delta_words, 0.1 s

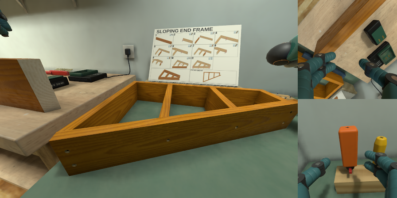R 680 55 319, 95 22 -24, -25 1 -97, 65, tips 0 -42 146, 12 41 147, -12 41 147. L -353 -58 283, -1 94 35, -49 -31 82, 44, tips 0 31 145, 12 -30 147, -12 -30 147. Base. Head 0 25. Camera 232, 0 42 91, 100 0 0

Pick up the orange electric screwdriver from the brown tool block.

R right 14 down 5 near 7 ccw 1 tipright 1 close 9t500505500i500495500m500495500 L right 0 close 1t500500500i500500500m500500500 B500500500
